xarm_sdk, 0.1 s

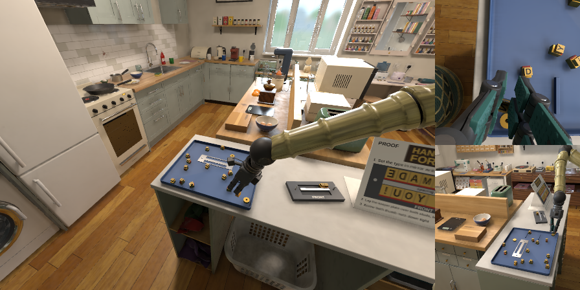R 590 -78 972, 20 29 -93, 82 -57 0, 13. Base. Camera 138 -1 1506, 81 0 -59, -1 -100 0
arm.set_servo_cartesian([590.5, -77.6, 972.3, -179.9, -20.9, 55.4])
arm.set_gripper_position(102)
base.move(0.0, 0.0, 0.0)

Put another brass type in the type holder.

arm.set_servo_cartesian([595.5, -102.9, 981.1, -179.9, -20.9, 57.9])
arm.set_gripper_position(58)
base.move(0.1, 0.0, 0.0)
